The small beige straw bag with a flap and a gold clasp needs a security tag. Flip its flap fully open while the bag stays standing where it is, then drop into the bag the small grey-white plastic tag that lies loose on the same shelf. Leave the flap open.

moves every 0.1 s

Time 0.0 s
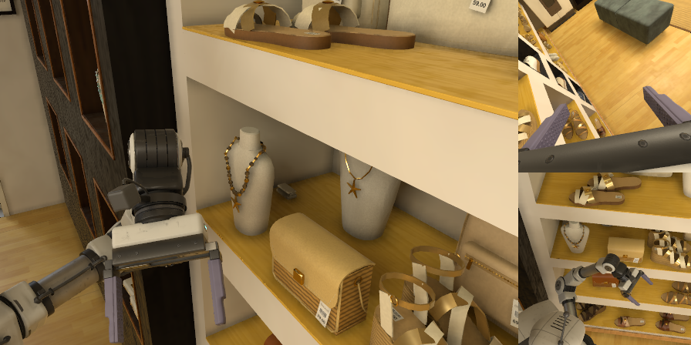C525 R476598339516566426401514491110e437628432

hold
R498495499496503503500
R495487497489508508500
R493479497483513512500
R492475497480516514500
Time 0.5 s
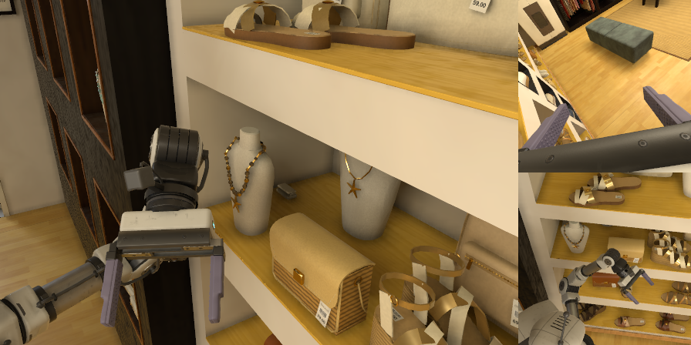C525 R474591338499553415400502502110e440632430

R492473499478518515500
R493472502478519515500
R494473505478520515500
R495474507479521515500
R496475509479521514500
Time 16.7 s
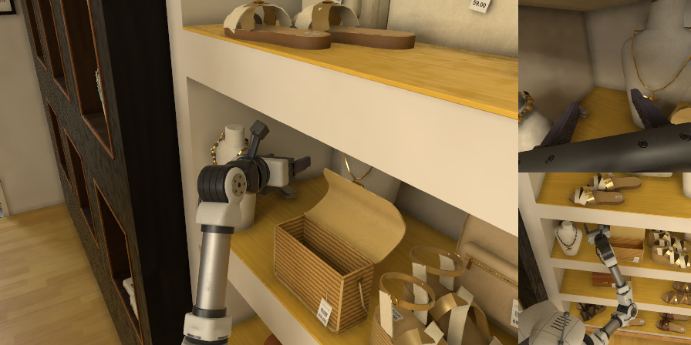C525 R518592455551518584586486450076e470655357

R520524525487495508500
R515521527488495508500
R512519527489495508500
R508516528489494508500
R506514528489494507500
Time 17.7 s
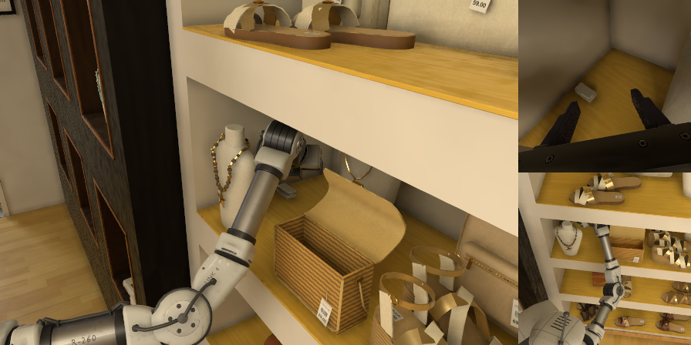C525 R526610487520563575598492480076e469626386

R493522536493488503500
R492528535496487503500
R491532532499487502500
R492530525501490501500
R494525518502493501500
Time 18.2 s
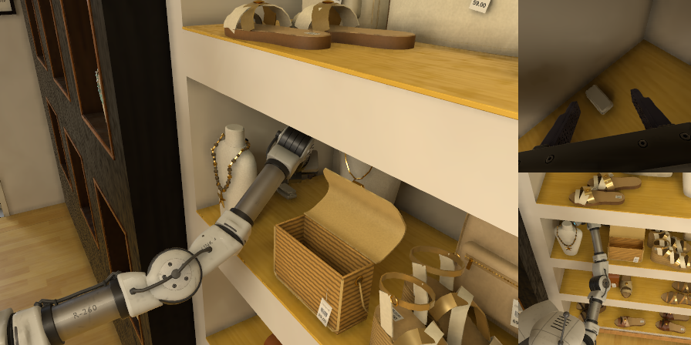C525 R522624502503566575600495500076e464624398

R497514509502496501500
hold
R500500500
hold
R500502500
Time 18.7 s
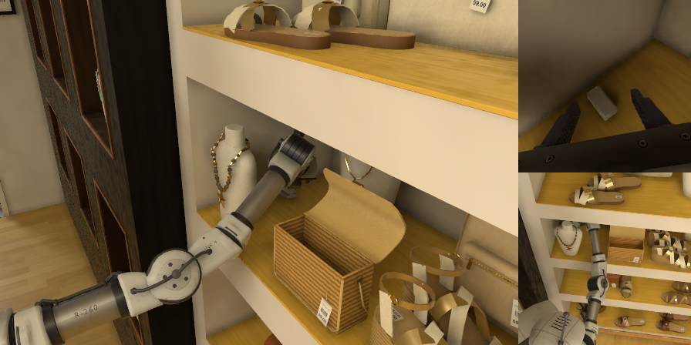C525 R521627505500565576600496504076e464625400

R497510503500497501500
R495518506500494501497
R494520507501494501500
R495516506501496501500
R496512506501497501500
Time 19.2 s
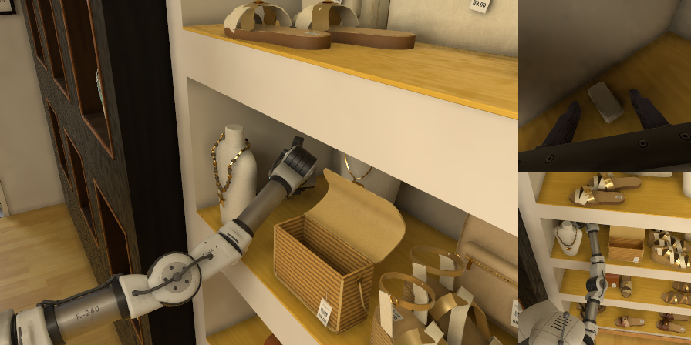C525 R519635507493564576599498511073e463628402

R497509506
R498506504
hold
R500500500
R500499500500500500460
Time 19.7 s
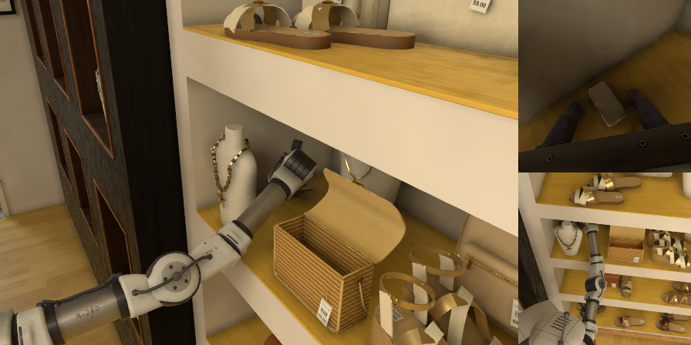C525 R518637509492564576599498512073e462629403

R500499500500500500460
R500500500500500500460
hold
R500500500500500500462
R500500500
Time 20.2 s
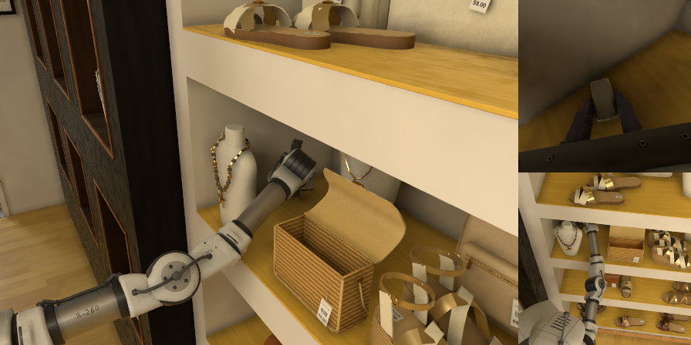C525 R518637509492564576599498512032e462629403

hold
hold
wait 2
R501490495499501499490
R503478489498503499500
R506468480495507499500e504486491
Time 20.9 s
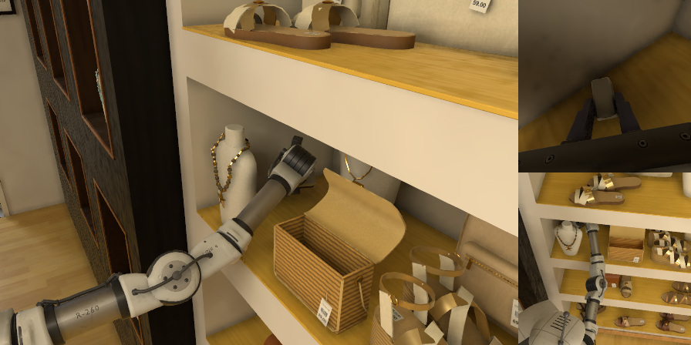C525 R518633507494565576599497511031e463627402

R509465473493511499500e504487487
R512465467494515498500
R514468462497517498500
R513473460500517498500
R512479460502516498500
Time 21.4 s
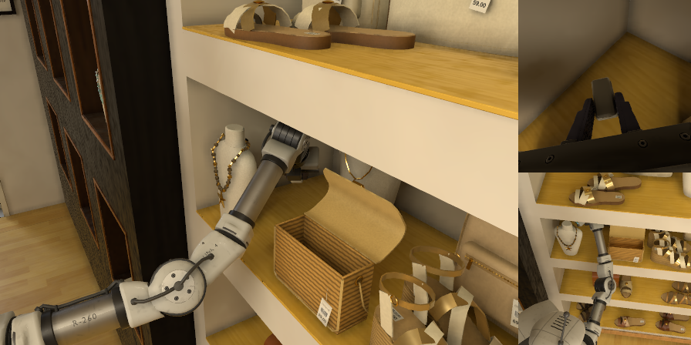C525 R524616490514570570599494485031e468624389

R509484461504516498500
R505487461506515498500
R499488461507514497500
R495488461507513496500
R490487460508513495500e502527464
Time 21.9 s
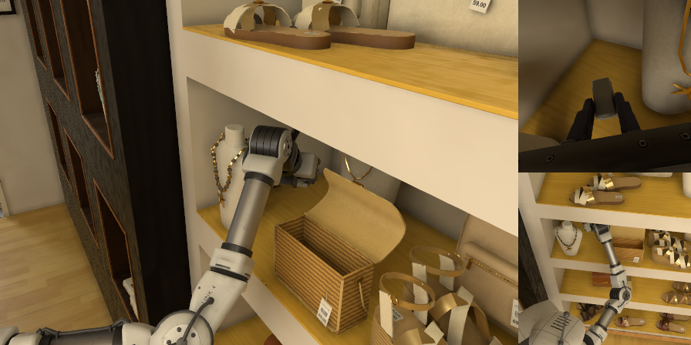C525 R526609469537561570591493459031e473634369

R487486458509513494500e500527466
R485486454510513494500e498527465
R485486450511513493500
R490486448511513493500
R496486447511513493500
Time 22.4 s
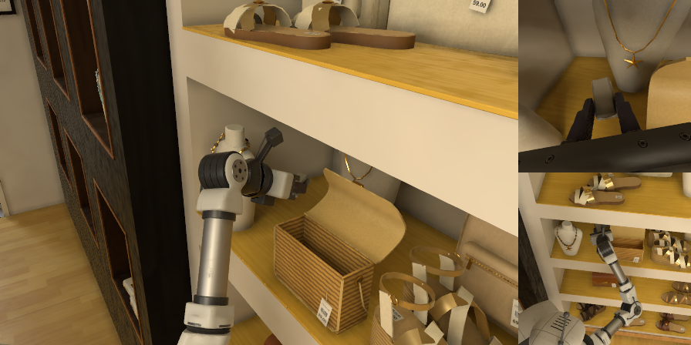C525 R520602445559543568578493437031e471648349

R505488446510512494500e490523470
R512490446510512494500
R518493446510512494500
R520494446509512494500
R518496454508511495500
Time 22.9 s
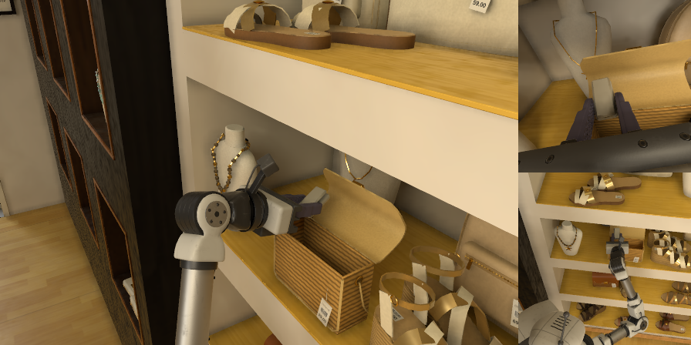C525 R526597417577524560562498421031e465659335

R513497465506509495500
R507499482
R502500493
hold
hold
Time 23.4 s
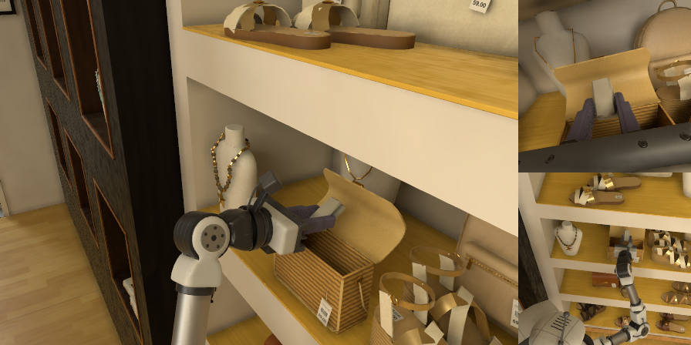C525 R529596407582517554555500417031e463663331

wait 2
R499508500
R498517499
R498520498
R498518498
R498515499
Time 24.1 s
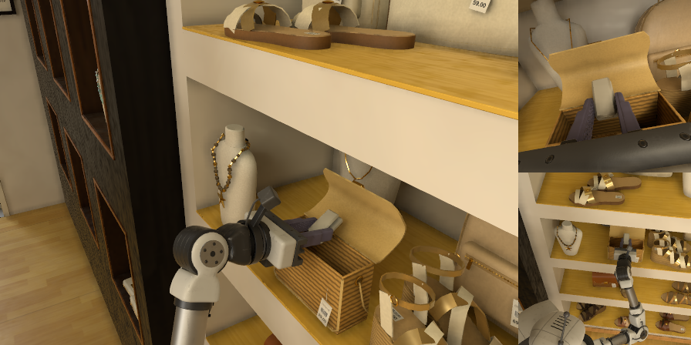C525 R529603407582517554555500417031e460669330

R499512500500500500518
R500507500
hold
hold
hold
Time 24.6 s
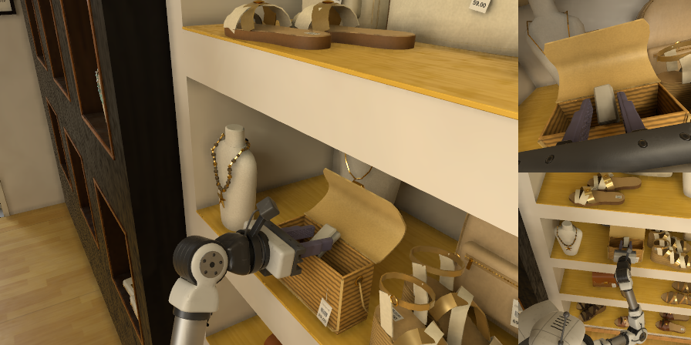C525 R528607407582517554555500417045e458672330

hold
hold
hold
R499489500
R497479498500500500507e508485503
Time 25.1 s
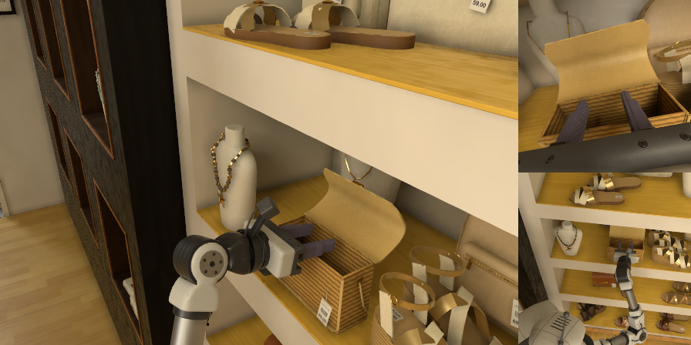C525 R528605407582517554555500417049e459671330

R489478493e506487499
R479485488500500500517
R470487481
R463484477501500499509
R460482475
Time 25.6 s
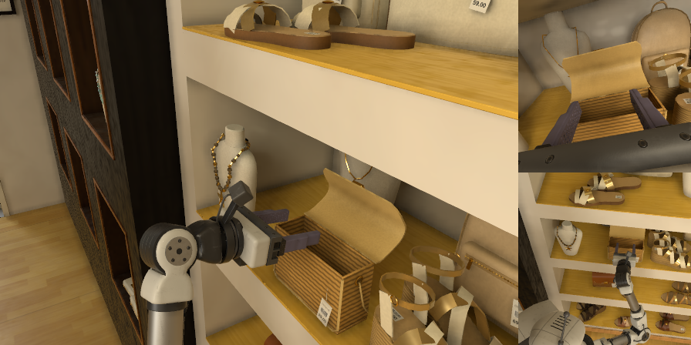C525 R517596399582516554555500416075e459667326

R461482476501500500505
R468485480
R476489486500500500500
R487494492
hold
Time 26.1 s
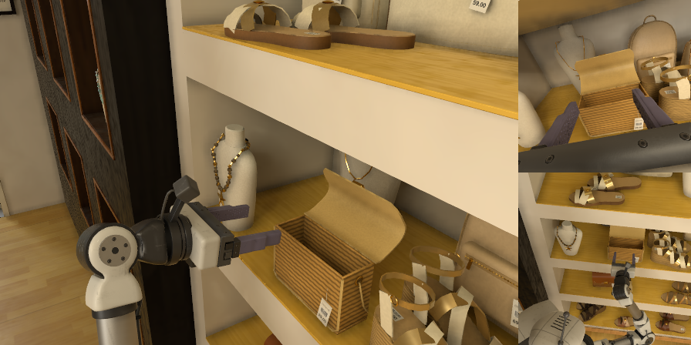C525 R502590390583516554555500416080e458662319

hold
hold
hold
hold
hold
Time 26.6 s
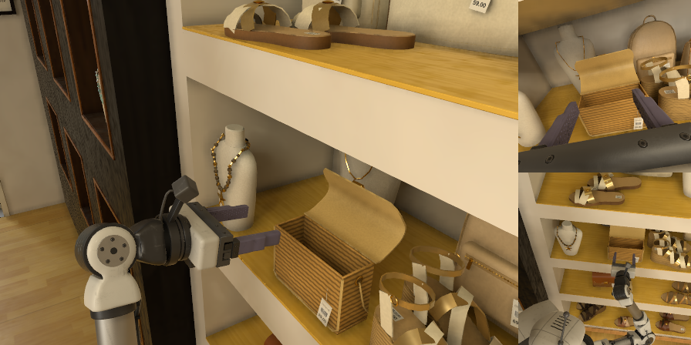C525 R502590390582516554555500416080e458662319

hold
hold
hold
hold
hold
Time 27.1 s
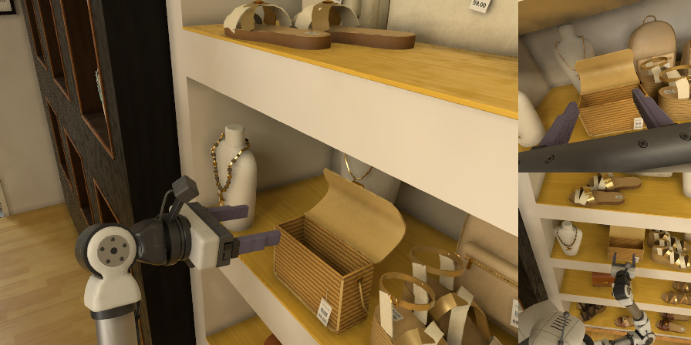C525 R502590390582516554555500416080e458662319

done
